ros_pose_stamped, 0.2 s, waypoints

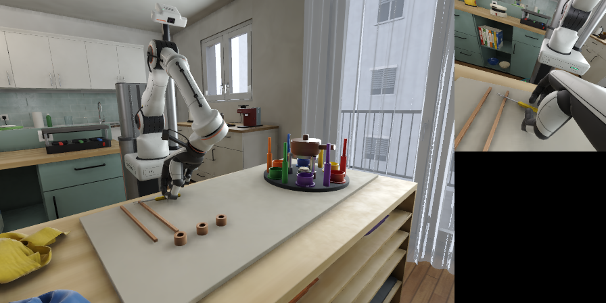R 493 -98 20, -3 -34 -94, -100 9 0, 5, tips 24 47 155, 25 85 157, 9 62 105, -14 57 94, -30 55 84. Base. Camera 1200 -330 315, -81 55 -20, 57 82 -3
pose: {position: {x: 0.4933, y: -0.0985, z: 0.0201}, orientation: {x: 0.666, y: -0.725, z: 0.118, w: 0.130}}
gripper: {position: 0.0051}
thumb: {thumb_x: 0.0241, thumb_y: 0.0472, thumb_z: 0.1550}
index: {index_x: 0.0251, index_y: 0.0851, index_z: 0.1569}
middle: {middle_x: 0.0093, middle_y: 0.0621, middle_z: 0.1050}
ring: {ring_x: -0.0140, ring_y: 0.0570, ring_z: 0.0936}
little: {little_x: -0.0300, little_y: 0.0555, little_z: 0.0843}
base: {forward: 0.0000, left: 0.0000, turn_left: 0.000}

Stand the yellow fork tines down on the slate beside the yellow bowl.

pose: {position: {x: 0.4929, y: -0.0983, z: 0.0154}, orientation: {x: 0.663, y: -0.729, z: 0.116, w: 0.126}}
gripper: {position: 0.0006}
thumb: {thumb_x: 0.0241, thumb_y: 0.0502, thumb_z: 0.1550}
index: {index_x: 0.0251, index_y: 0.0801, index_z: 0.1568}
middle: {middle_x: 0.0093, middle_y: 0.0623, middle_z: 0.1053}
ring: {ring_x: -0.0141, ring_y: 0.0571, ring_z: 0.0938}
little: {little_x: -0.0300, little_y: 0.0558, little_z: 0.0841}
base: {forward: -0.0001, left: 0.0004, turn_left: 0.000}
